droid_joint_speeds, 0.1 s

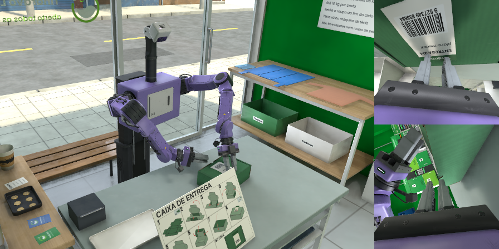R joints 114 25 26 125 154 -70 89, 487 -24 93, 69 71 -16, -22 -1 -98, 12. L joints 111 10 54 79 -72 -47 58, 638 -9 98, 46 -21 -86, 41 91 0, 26. Torso joints 764. Base. Camera 1353 -1212 1001, -58 69 -44, 75 66 5

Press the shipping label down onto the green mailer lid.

[-0.06, -0.06, -0.02, -0.25, -0.17, 0.34, 0.25, 0.87, 0.00, 0.00, 0.00, 0.00, 0.00, 0.00, 0.00, 0.72, -0.001, 0.000, 0.000, 0.00]
